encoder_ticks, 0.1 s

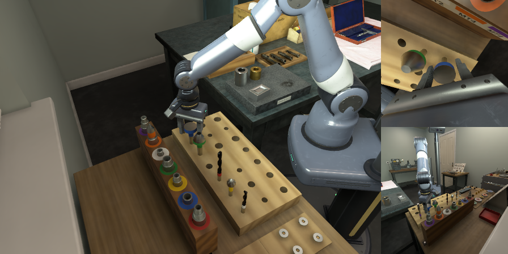R joints -9 39 85 0 56 -67, 524 74 883, 1 1 -100, 97 -25 1, 55. Torso joints 460. Base. Camera 387 722 1506, 15 -73 -67, -99 -15 -6
1948,2488,3015,2053,2682,1284,55,460,0,0,2048

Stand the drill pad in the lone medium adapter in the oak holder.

1946,2492,3010,2049,2688,1288,31,460,0,0,2048
